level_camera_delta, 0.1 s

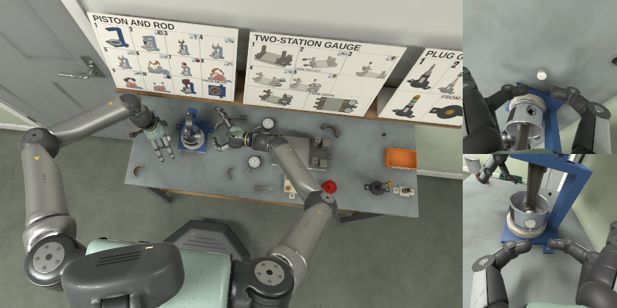R -72 1242 436, -88 39 28, 17 -30 94, 23, tips 0 -21 129, 23 102 129, 0 19 131, -23 102 129. L -280 1248 427, 13 99 1, -26 2 97, 30, tips 0 25 129, 23 -103 129, 0 -23 131, -23 -102 129. Base. Camera 1307, 0 96 27, 100 0 0

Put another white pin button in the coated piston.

R500500500t500500500i500500500m500500501r500500500 L502506502t500500500i500500500m500501499r500500500 B500500500
